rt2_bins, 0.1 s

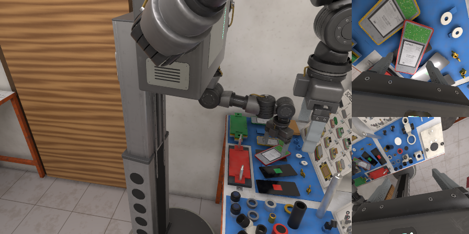R 381 -240 480, 0 0 -100, 0 -100 0, 110. L 392 259 60, 0 -1 -100, 77 -64 0, 88. Base. Camera 267 -738 775, -28 80 -53, 94 34 1

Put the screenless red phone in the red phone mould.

0 128 128 128 128 128 128 0 128 128 128 128 128 128 50 128 128 128
